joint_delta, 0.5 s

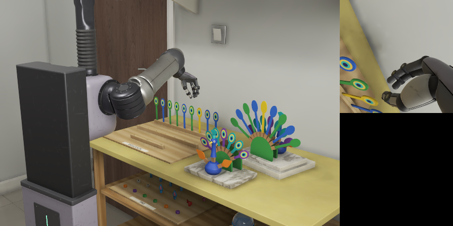R joints 113 2 58 57 -99 -77 57, 644 -31 190, -6 -40 -91, 98 -18 1, 14, tips 13 26 104, 20 53 105, 5 52 105, -9 34 56. Torso joints 731. Base. Camera -982 -1111 660, 77 57 -27, 59 -80 -1

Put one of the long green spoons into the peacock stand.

R480493486501491516521501t500500500i500500500m501500500r500500499 B500500500
